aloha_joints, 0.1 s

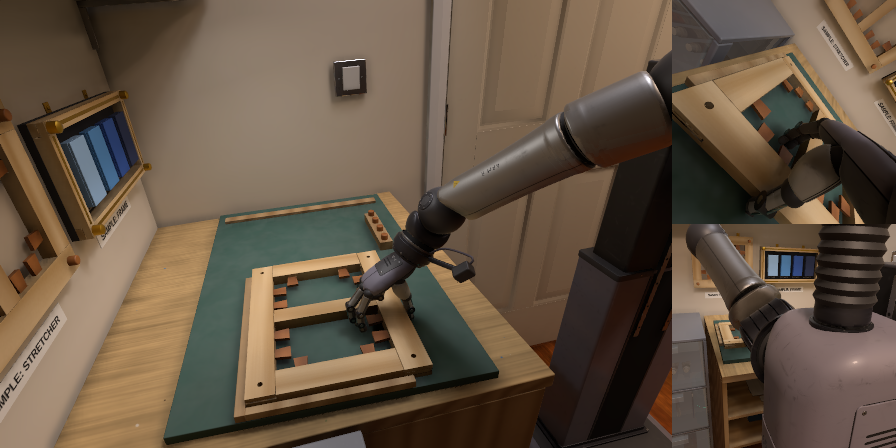R joints 147 47 -100 105 -73 37 90, -7 -632 26, 0 0 -100, -2 -100 0, 69, tips 12 -5 104, 20 74 105, 5 79 104, -8 34 55. Torso joints 717. Base. Camera 438 -761 449, -88 13 -46, 19 98 -8
[2.570, 0.827, -1.751, 1.829, -1.266, 0.653, 1.569, 0.86, 0.012, -0.005, 0.104, 0.020, 0.074, 0.105, 0.005, 0.079, 0.104, -0.008, 0.034, 0.055, 0.717, 0.000, 0.000, 0.000]

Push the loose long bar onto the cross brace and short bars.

[2.570, 0.885, -1.728, 1.747, -1.377, 0.630, 1.682, 0.65, 0.013, 0.005, 0.105, 0.020, 0.070, 0.105, 0.005, 0.077, 0.105, -0.008, 0.034, 0.055, 0.716, 0.000, 0.000, 0.000]
